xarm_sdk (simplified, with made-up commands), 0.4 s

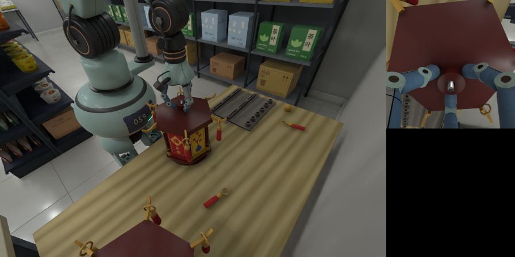R 285 48 222, 0 -1 -100, -93 38 0, 36, tips 0 -26 146, 23 13 146, -23 13 146. Base. Camera 615 -297 562, -47 55 -69, 81 59 -8
arm.set_servo_cartesian([284.8, 48.0, 222.0, 180.0, -0.3, -112.2])
arm.set_gripper_position(217)
arm.move_thumb(0.0, -25.7, 146.4)
arm.move_index(23.1, 12.8, 146.1)
arm.move_middle(-22.8, 13.4, 146.2)
base.move(0.0, 0.0, 0.0)

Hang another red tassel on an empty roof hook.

arm.set_servo_cartesian([285.1, 48.2, 228.0, 180.0, -0.3, -112.2])
arm.set_gripper_position(288)
arm.move_thumb(0.0, -32.9, 146.4)
arm.move_index(27.8, 15.9, 146.1)
arm.move_middle(-28.6, 16.3, 146.2)
base.move(0.0, 0.1, 0.0)
